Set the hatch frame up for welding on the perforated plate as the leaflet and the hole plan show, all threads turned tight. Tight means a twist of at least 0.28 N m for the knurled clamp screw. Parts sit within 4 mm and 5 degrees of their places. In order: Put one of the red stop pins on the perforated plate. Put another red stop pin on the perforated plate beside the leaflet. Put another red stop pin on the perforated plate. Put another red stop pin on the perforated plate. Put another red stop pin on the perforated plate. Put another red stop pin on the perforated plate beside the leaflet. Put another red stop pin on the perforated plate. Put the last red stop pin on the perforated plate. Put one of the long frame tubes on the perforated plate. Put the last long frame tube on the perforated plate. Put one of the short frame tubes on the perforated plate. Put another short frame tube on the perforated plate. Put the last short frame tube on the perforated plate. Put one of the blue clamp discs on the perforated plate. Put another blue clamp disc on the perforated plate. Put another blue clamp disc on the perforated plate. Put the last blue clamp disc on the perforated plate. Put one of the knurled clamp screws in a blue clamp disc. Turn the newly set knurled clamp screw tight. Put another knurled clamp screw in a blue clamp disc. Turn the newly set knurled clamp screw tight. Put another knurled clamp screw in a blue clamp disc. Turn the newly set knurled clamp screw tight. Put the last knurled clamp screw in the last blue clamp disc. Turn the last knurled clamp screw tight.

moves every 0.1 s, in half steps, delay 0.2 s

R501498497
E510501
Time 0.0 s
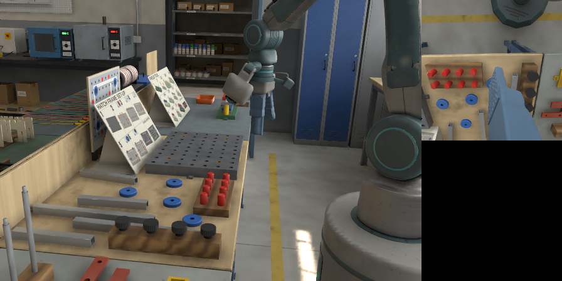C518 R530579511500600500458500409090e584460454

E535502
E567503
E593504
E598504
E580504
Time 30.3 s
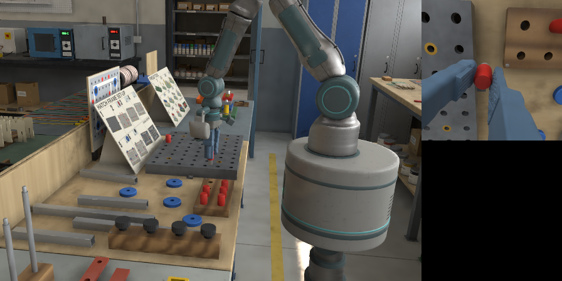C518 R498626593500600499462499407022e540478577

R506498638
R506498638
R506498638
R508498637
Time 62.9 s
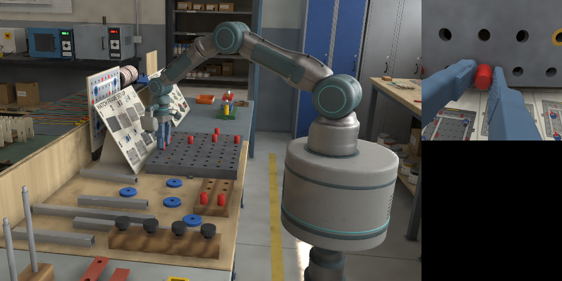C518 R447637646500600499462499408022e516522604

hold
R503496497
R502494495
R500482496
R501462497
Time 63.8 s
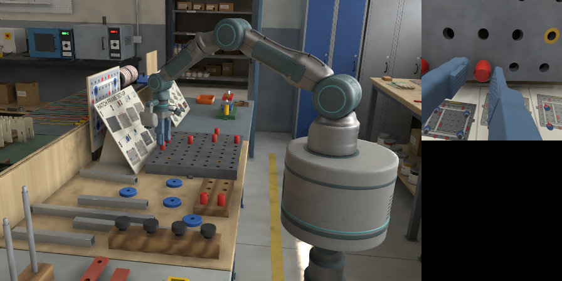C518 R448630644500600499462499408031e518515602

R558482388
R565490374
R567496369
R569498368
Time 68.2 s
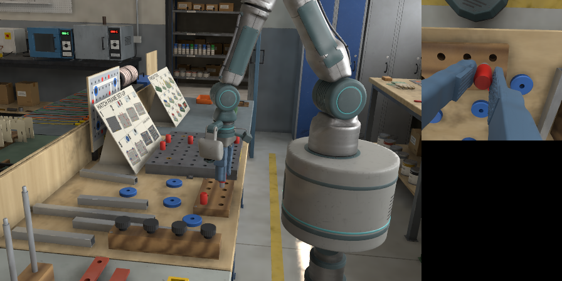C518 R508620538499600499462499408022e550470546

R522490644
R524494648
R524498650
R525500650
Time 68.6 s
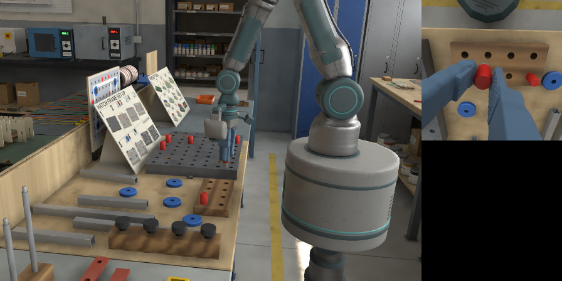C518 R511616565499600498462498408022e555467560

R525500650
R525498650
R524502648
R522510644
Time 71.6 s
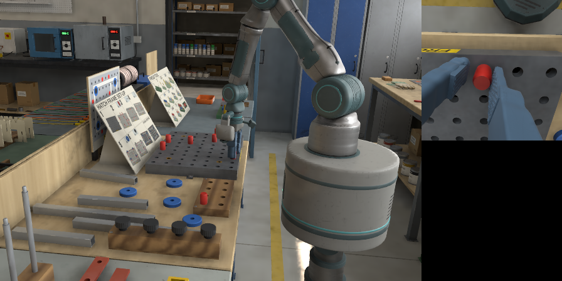C518 R520638624500600500462500408031e546485601

R500462496
R499450492
R495450478
R487460451500500500503
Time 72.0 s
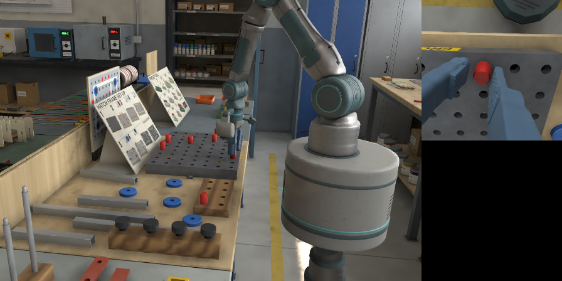C518 R520632624499600500462500408031e549481597

R476472415
R467484384
R463492368
R463496364
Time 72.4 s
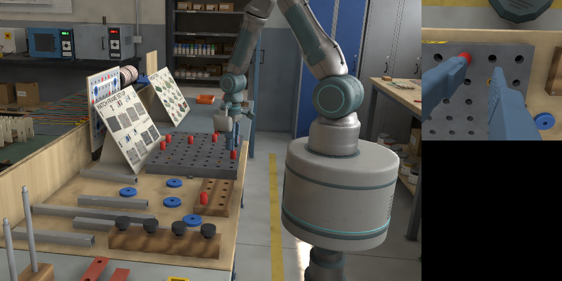C518 R516626609500600501462500408034e549476586

R463498362
R462498360
R460498361
R462498360
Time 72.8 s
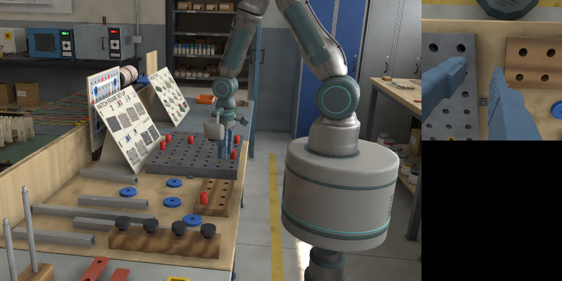C518 R508626582500600501462501408034e544474570

R460500361
R463500362
R463500364
R465502374
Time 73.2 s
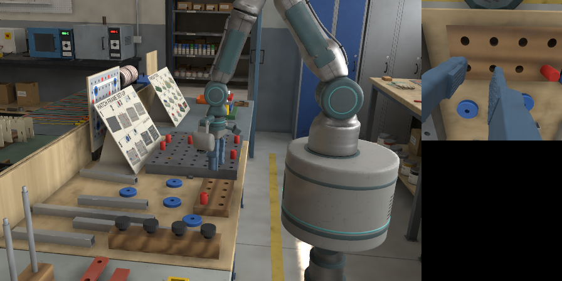C518 R500626554500600502462501408034e540475554

R470504389
R477510418
R487516453
R495516483
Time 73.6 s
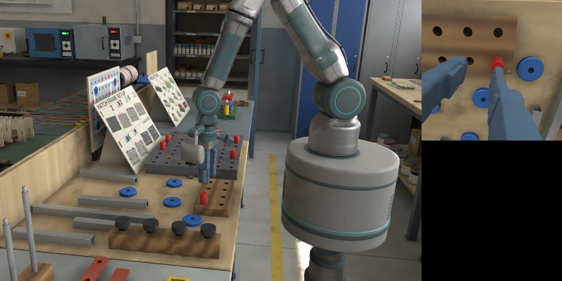C518 R493627532500600501462501408034e537479541

hold
R502500499
hold
hold
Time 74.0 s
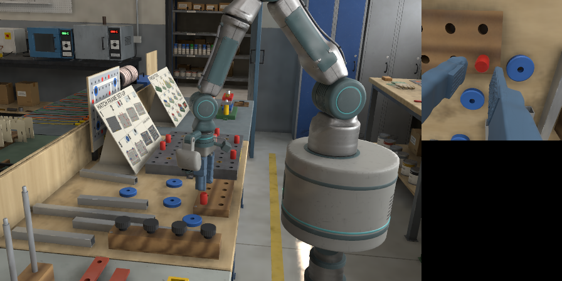C518 R493630530500600500462500408034e535480540

hold
hold
R502498504
R502498506
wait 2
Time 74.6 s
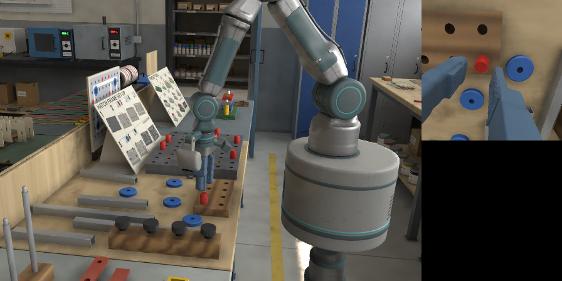C518 R493630530499600500462500408034e535480540

hold
R504512500
R504528500
R505542502
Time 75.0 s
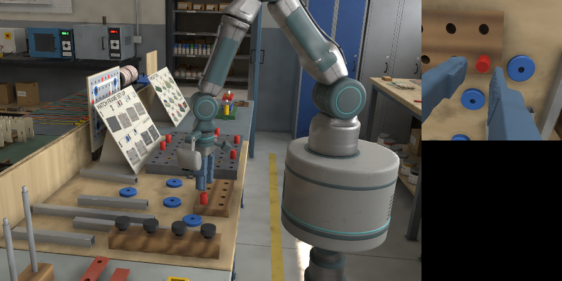C518 R493630530499600500462500408034e534481540

R501544502
R504538505
R504528505500500500478
hold
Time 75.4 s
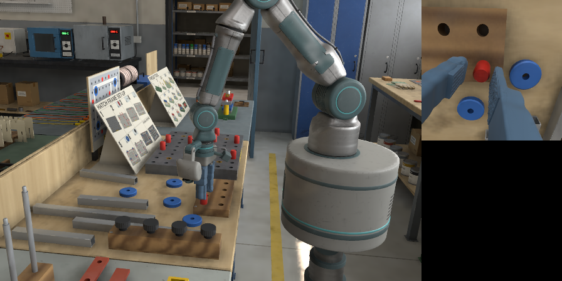C518 R493639530500600500462500408034e528487538

R503502503
hold
R503494501
R502476499
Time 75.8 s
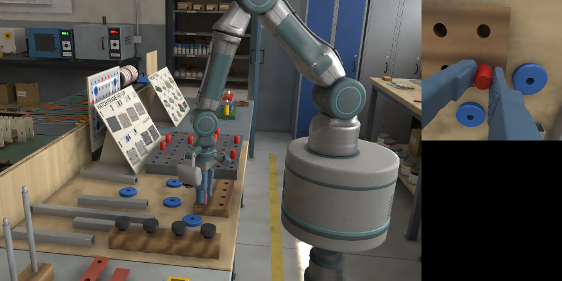C518 R493641531500600500462500408022e526488538

R503454501
R500440506
R497438519
R484450550
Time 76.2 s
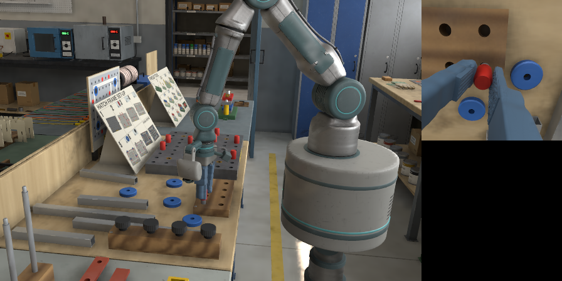C518 R493634531500600500462500408022e531483540

R471464583
R464480612
R460488624
R460494629
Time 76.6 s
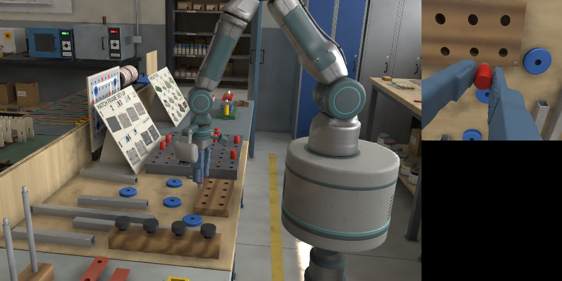C518 R488627545500600499462499408022e534480550

R458496630
R459496631
R457498632
R459498631
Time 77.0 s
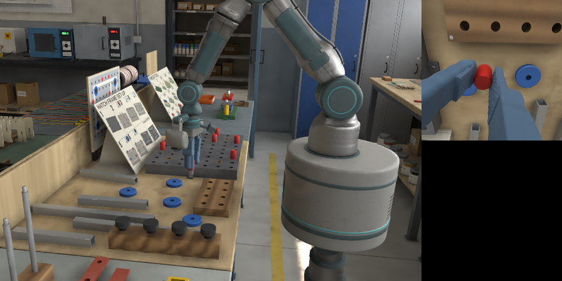C518 R479626571500600499462499408022e531483564

R457500628
R462502617
R467506600
R480510567
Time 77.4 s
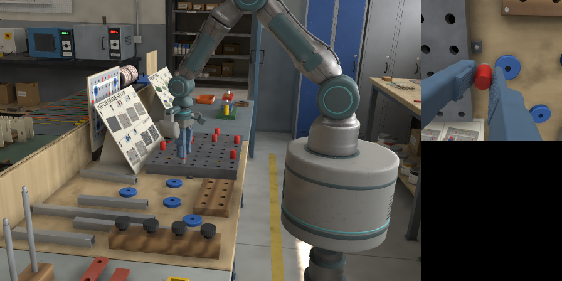C518 R471627596500600499462499408022e528488577

R490514534
R496510510
hold
hold
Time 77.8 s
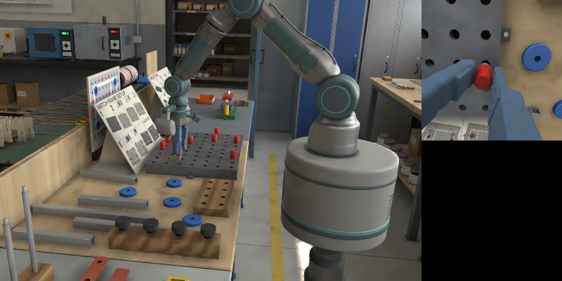C518 R468630606500600500462500408022e526493583

hold
hold
hold
R503496497
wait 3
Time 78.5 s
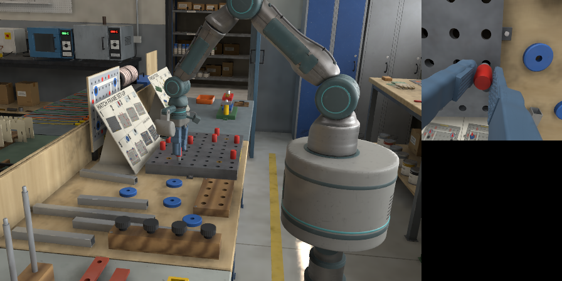C518 R468630605500600500462500408022e526493582

R502508499
R502520499
R502526499
R500524500
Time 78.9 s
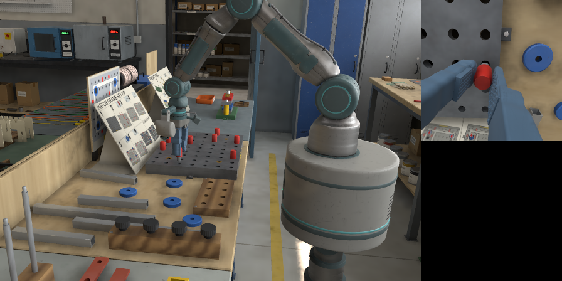C518 R468632605500600500462500408022e524494583

R502524499499500503500
R503522501
R503512501
R502504499
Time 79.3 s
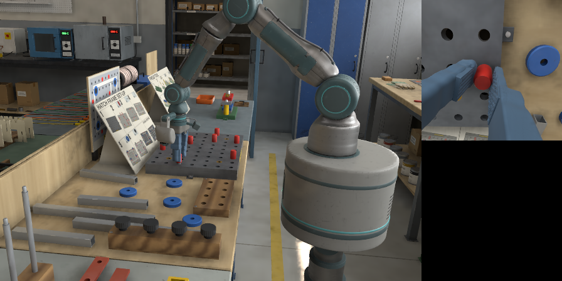C518 R468636605499600500462499408022e523496584

hold
hold
R502498499500500500510
R502498499500500500509
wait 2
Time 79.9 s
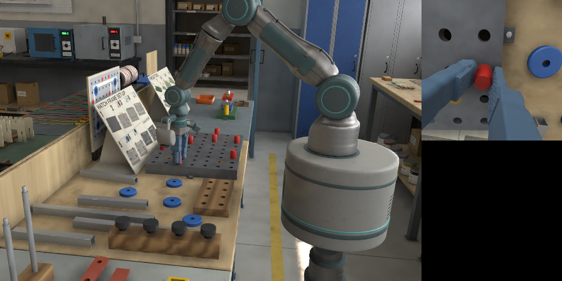C518 R468638605499600500462499408022e522497584

hold
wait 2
R501494497
R500484496
R501464497
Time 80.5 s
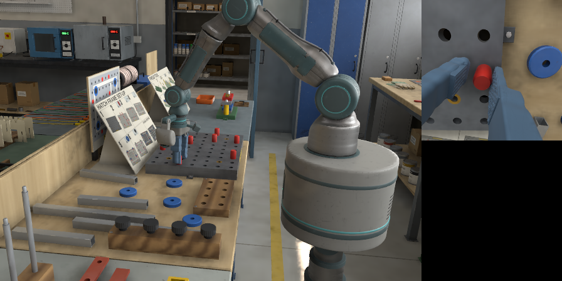C518 R467638605499600500462499408031e522497584

R500454494
R495456489
R482468466
R463478437500498500500
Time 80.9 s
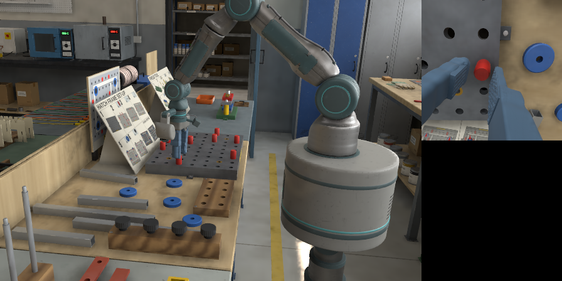C518 R467630604499600500462499408031e525493582

R448486409500494500506
R437492392500492500500
R432496385500492500500
R431496383500492500500
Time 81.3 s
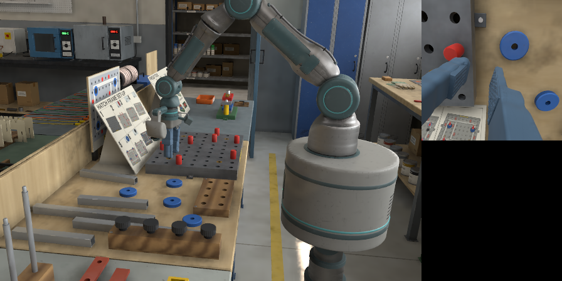C518 R457628588499600500465500406037e521494573

R432498382500492500500
R432498382498490501500
R432498381498490501500
R431498383498490501500
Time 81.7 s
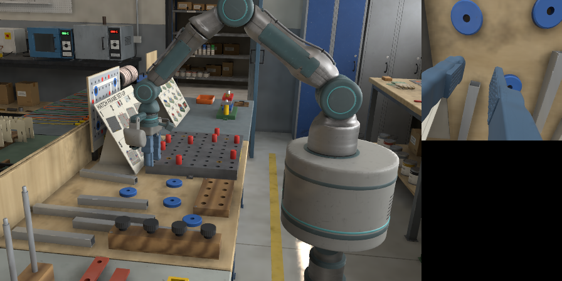C518 R443627565500600501470501404037e515500560

R431496383499490502500
R431498384499490502500
R431498383499490502500
R432502384498490500500
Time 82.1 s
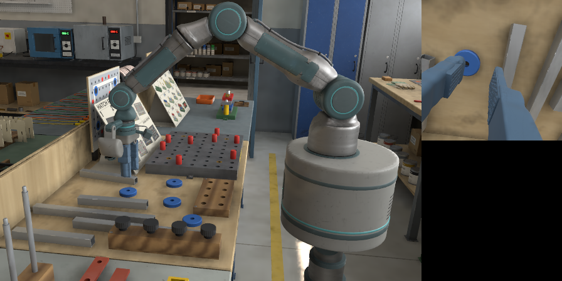C518 R429627541500600501477501403037e508510547

R436508391498492500500
R444520403498494502500
R458532428498496502500
R477538459
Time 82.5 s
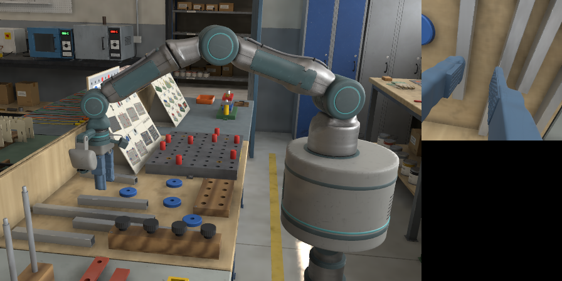C518 R416629519500600501483501402037e502528536

R492530487
R500514500
hold
hold
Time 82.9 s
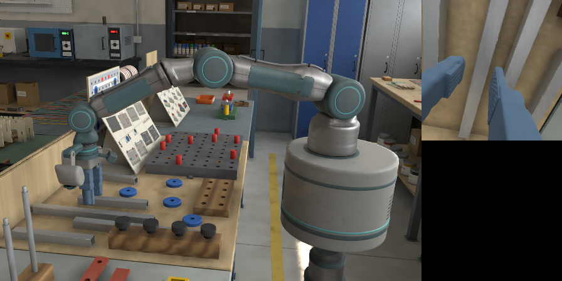C518 R412636513500600500483500401037e500538533

hold
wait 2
R505496503
hold
hold
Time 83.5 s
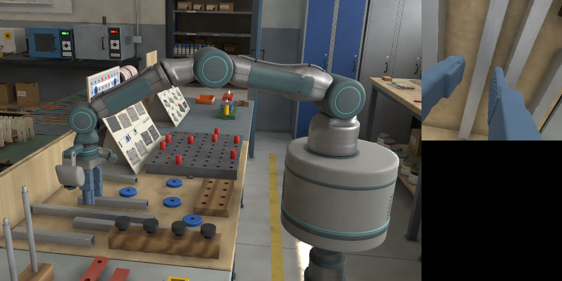C518 R412636513500600500483500401037e500537533

R504496501
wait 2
R504512501
R502530502
R502548502500498500500
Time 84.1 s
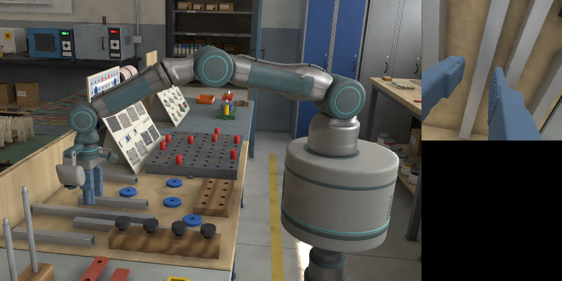C518 R412636514500600500483500401037e500537533

R502550502
R505542503
R505528505500500502476
R503512506
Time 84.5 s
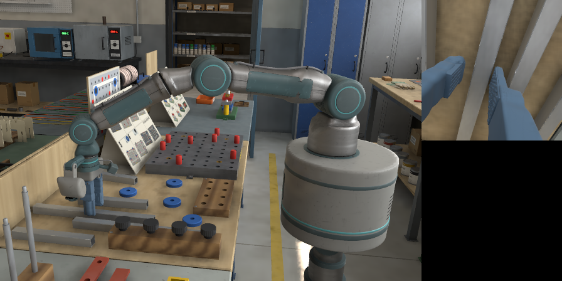C518 R412646514500600500484500401037e498544533

hold
R502498502
hold
hold
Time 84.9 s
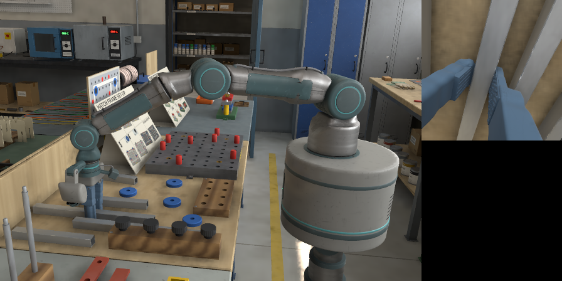C518 R412648514499600500485500401024e498545533

R504494501
R504476501
R504450501
R505414505
R512394510500502500500
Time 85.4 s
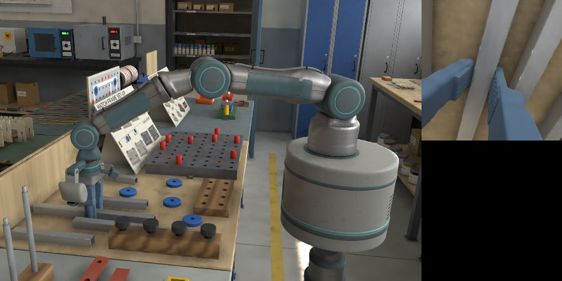C518 R412645514499600500484500401024e499542533

R520386525500506500500
R533392541500512500500
R550412566500524500500
R566434585502536498500
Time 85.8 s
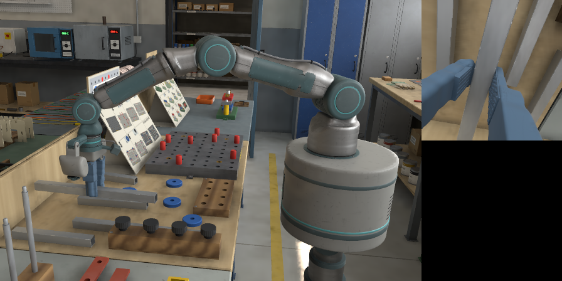C518 R415625519499600500480500402024e503524536

R579460602501546498500
R585478611501552497500
R589492617499556498500
R588494616501560497500
